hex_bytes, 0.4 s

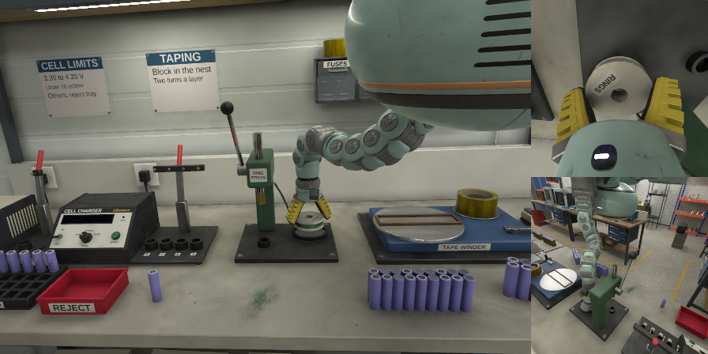R 103 416 938, 0 100 -1, -97 0 -23, 75. Camera 1410, -2 29 96, 100 5 0

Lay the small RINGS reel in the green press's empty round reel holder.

73279E8077FD7F67B1414
